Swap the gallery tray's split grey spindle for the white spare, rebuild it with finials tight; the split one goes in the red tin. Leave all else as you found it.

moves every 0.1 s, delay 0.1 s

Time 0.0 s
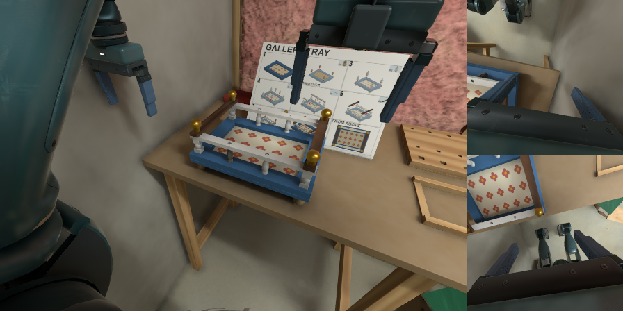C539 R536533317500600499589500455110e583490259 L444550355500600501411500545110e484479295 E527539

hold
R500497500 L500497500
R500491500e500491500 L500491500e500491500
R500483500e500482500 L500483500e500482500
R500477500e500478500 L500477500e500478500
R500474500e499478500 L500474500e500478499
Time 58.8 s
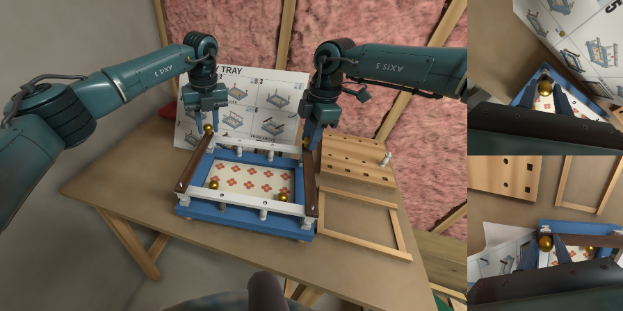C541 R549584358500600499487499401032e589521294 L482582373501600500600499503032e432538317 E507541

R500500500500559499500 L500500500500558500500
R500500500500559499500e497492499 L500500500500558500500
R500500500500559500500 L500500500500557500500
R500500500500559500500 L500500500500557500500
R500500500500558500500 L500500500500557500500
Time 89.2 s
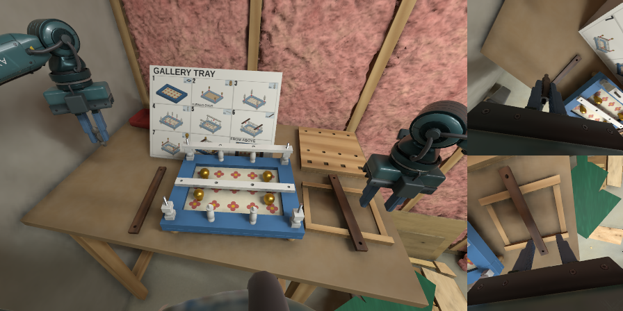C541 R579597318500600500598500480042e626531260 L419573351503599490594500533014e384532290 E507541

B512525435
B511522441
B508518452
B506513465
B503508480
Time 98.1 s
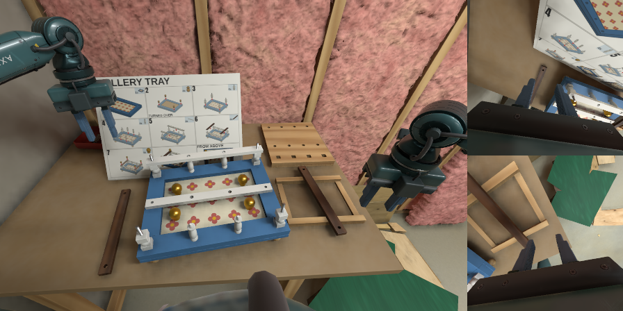C541 R579597318500600500598500479042e626530258 L420573353504599490595500532040e386531293 E507541

B492477559
B491475565
B491474568
B491474566
B492477560
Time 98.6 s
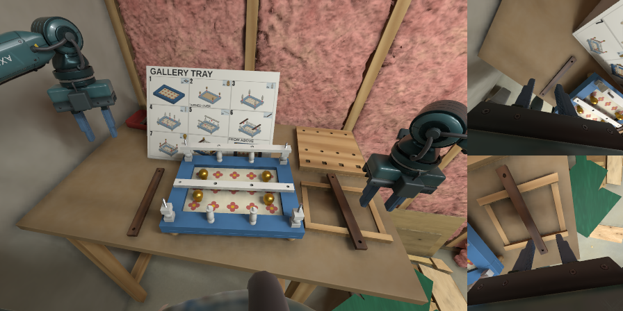C541 R579597318500600500598500480042e626531260 L420573353504599490595500532040e385531291 E507541

B493481551
B495486536
B497492521
hold
hold
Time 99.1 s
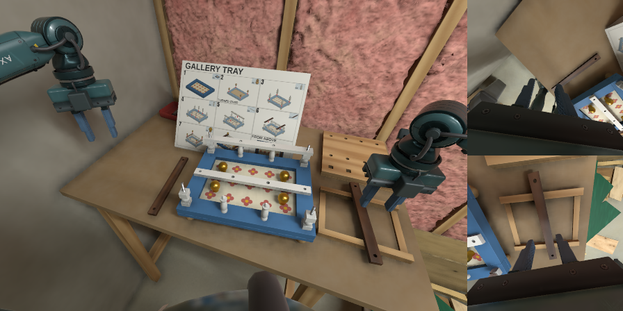C541 R579597318500600500598500480042e626531260 L420573353504599490595500532040e385531291 E507541

hold
hold
hold
R500498500 L511495499501515499500
R500496500 L523490497502529497500
R501496500 L537492495503535497500
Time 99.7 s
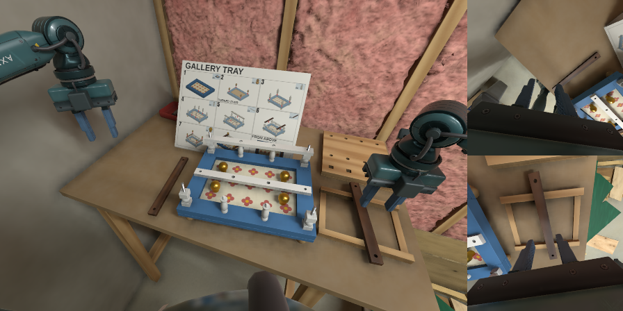C541 R579597318500600500598500480042e627530259 L423571353503600491598498517040e387531293 E507541

R500497500 L546498494503535498500
R500499500 L550503494502532498500
R501501500 L551505494502528498500
R501503499 L551506493502526498500
R501505499 L550507493502524498500e524497518
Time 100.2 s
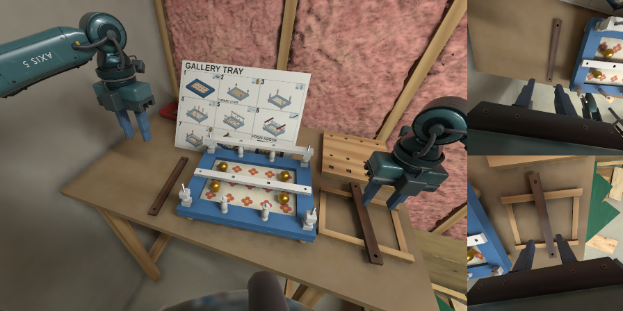C541 R580596318500600500598500480042e627530259 L449572349502600494591496458040e396531301 E507541

R501506499 L550508494501523498500e526498518
R501507500 L550509494501523499500
R501508500 L550510494502523499500
R501510500 L549511494502524499500
R501511499 L549512493501525499500
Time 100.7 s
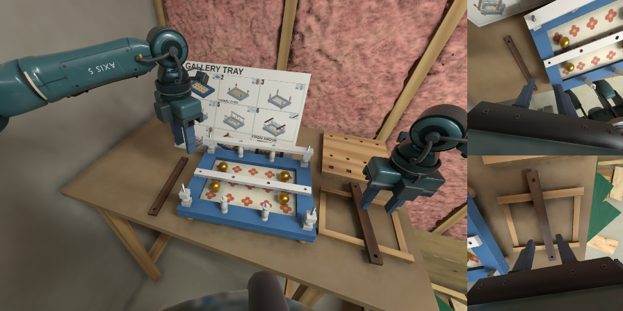C541 R580599317500600500598500480042e627531259 L474576346501600496566496425040e409531310 E507541

R501512499 L549513494501525499500
R500511500 L549515494502527499500
R500510500 L547517494502530499500
R500508500 L542519495502536499500
R500507500 L536521496502538500500
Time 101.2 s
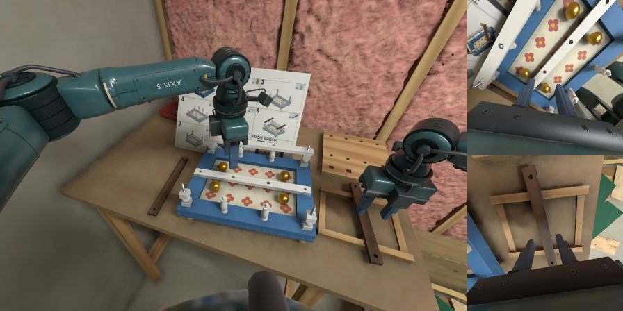C541 R580606317500600500598500480042e627534260 L504585342501600499512499401040e434536317 E507541

R500506500 L521521497502526500500
R500504500 L507519499501512499500
R499502500 L500512500
hold
L500501500
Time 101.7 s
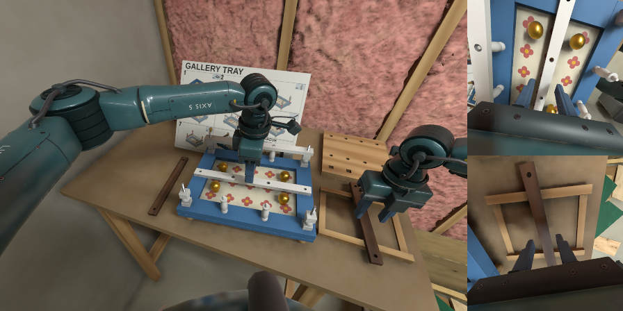C541 R580608317500600500598500480042e627535260 L512594341501600501479501402040e439540318 E507541

hold
hold
hold
L501505498500501501500
L502510497500501501492
L502513498500501500500
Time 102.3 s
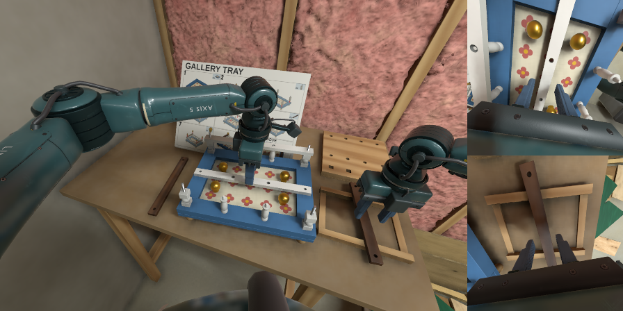C541 R580608317500600500598500480042e626535260 L512596340500600501478501402040e439540318 E507541

L500513500
L500509500
L500505500
hold
hold
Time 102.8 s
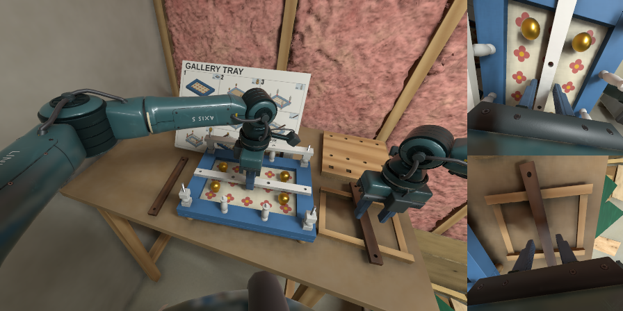C541 R580608317500600500598500480042e626535260 L512601340500600501478501402032e440543318 E507541

L500500500500500500479
hold
hold
hold
hold
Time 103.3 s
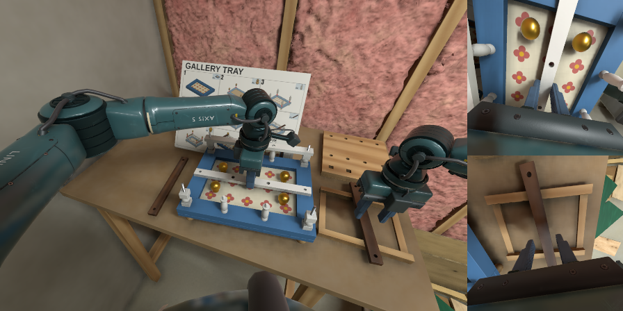C541 R580608317500600500598500480042e626535260 L512601340500600501478501402021e440543318 E507541

hold
L499486498
L498471494
L496461484
L495458473500499500500
L493459465
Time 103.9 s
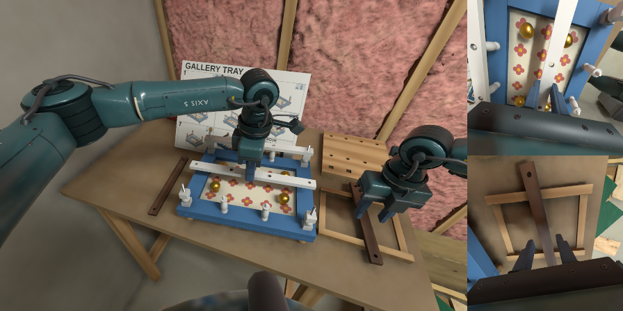C541 R580608317500600500598500480042e626535260 L511588335501600501478501402021e437538318 E507541

L492464462
L493476464e490483497
L494491470e494490498
L496505481e497503500
L499514493499499500500e500509501
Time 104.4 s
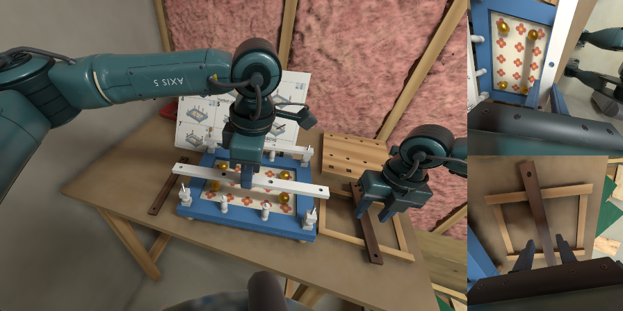C541 R580608317500600500598500480042e626535260 L507576316500600501479501402021e431530317 E507541

L500513499e499505500
L500506500e500502500
L500502499
hold
hold
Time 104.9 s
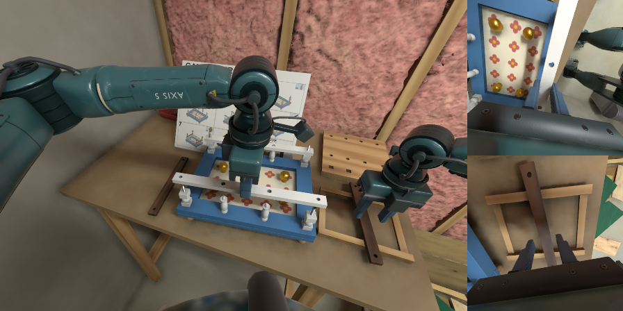C541 R580608317500600500598500480042e627535260 L507580316500600501479501402021e431531317 E507541

hold
L500500500
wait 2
L500502500
L500504500
L499505500
L499505500500501500500
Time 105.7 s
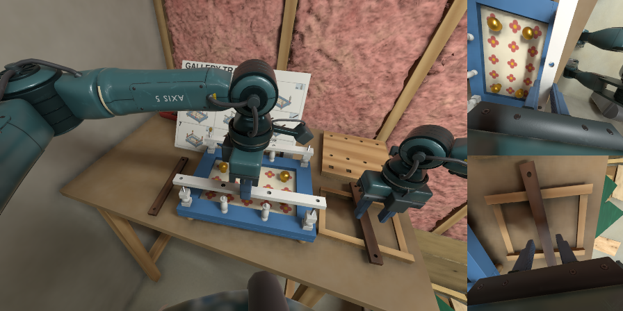C541 R580608317500600500598500480042e626535260 L507581316501600501479501402021e431532317 E507541

L500505500
L500505500
L500506500
L500506500
L500505500
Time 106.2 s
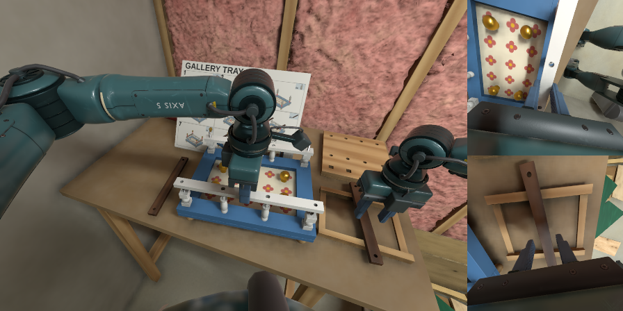C541 R580608317500600500598500480042e626535260 L507584316500600501479501402021e431534317 E507541

L500505500
L500505500
L500505500
L500505500
L500505500
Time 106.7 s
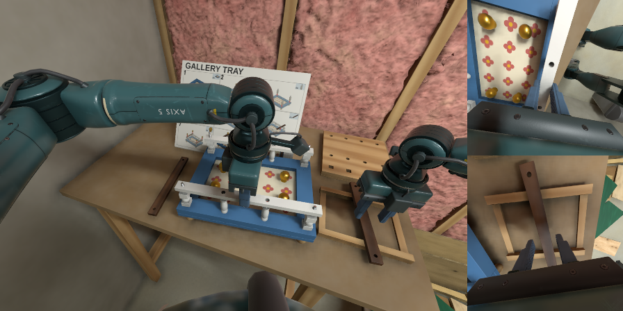C541 R580608317500600500598500480042e626535260 L507587316501600501479501402021e431535317 E507541

L500506500
L500506500
L500504500
hold
hold
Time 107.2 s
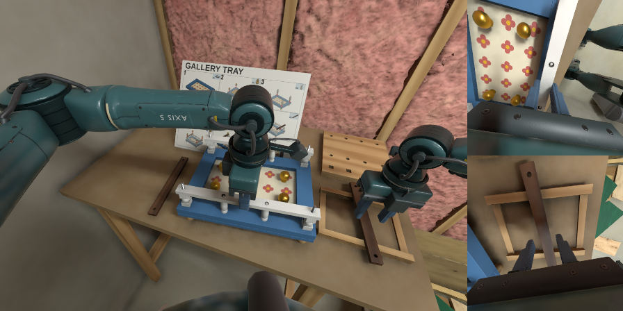C541 R580608317500600500598500480042e626535260 L507589316500600501479501402021e431536317 E507541

L500500500500500500510
L500500500500500500509
hold
hold
L500498500500499500500
L499489501500497500500
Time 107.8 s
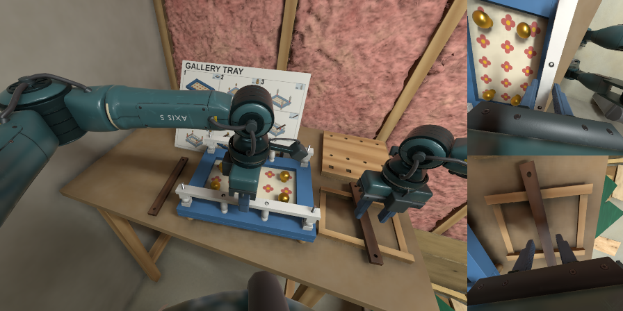C541 R580608317500600500598500480042e626535260 L507589316500600501479501402030e431536317 E507541

L496479504500492500513
L485478511500480500500
L473483520499470500500
L465492526499468500500
L462500528500471500500
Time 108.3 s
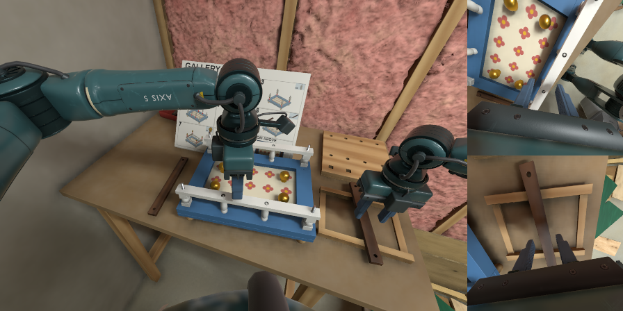C541 R580608317500600500598500480042e626535260 L498580322501600500513500401043e421532315 E507541

L461506529500474501500
L462510529500476501500
L462513529500478500500
L463515528500478500500
L463518527500478501500
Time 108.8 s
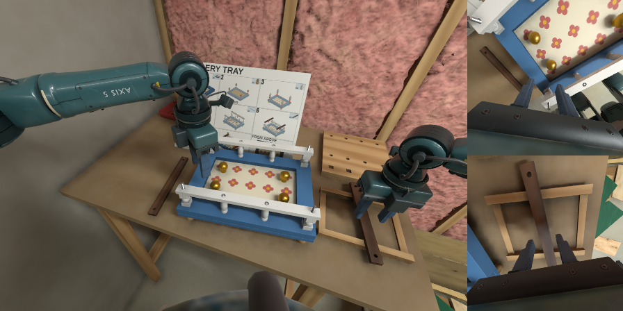C541 R580608317500600500598500480042e626535260 L477585339501600500558499419043e406536308 E507541

L464520527501478501500
L465523526501476501500
L467526524500474501500e489507493
L472531522500471500500
L477534518501470501500
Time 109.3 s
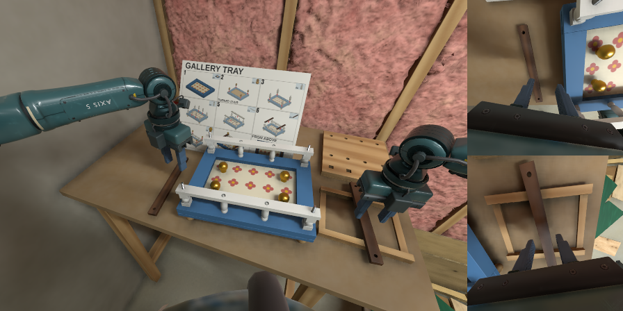C541 R580608317500600500598500480042e627534260 L458597353500600500589500454043e400540305 E507541

L486531510501480501500
L495524503501491500500
L500514500
L500506500500500500500
hold
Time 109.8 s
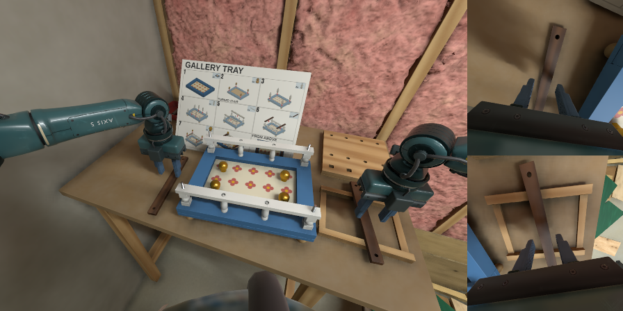C541 R580608317500600500598500480042e627534260 L453610357500600500598500479043e400545304 E507541

hold
hold
R500506499500501500500 L502505501
R500511499500501500492e499500502 L503510503500499500492
R501513499 L502513502
